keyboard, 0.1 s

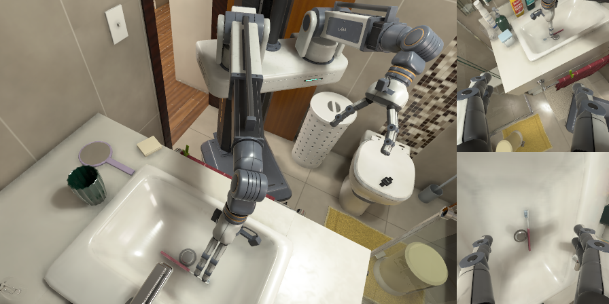R 30 719 208, -24 92 -31, -44 -39 -81, 126, tips 0 -76 145, 12 73 147, -12 73 146. L 382 486 444, -41 75 -53, -56 26 79, 126, tips 0 75 145, 12 -74 147, -12 -74 147. Camera 1662, 7 80 60, 100 -9 0

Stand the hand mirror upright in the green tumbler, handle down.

R> a3 r2 w6 e3 l1 x18 thumb 0 2 0 index 0 -3 0 middle 0 -3 0 L> x17 thumb 0 -2 0 index 0 2 0 middle 0 2 0
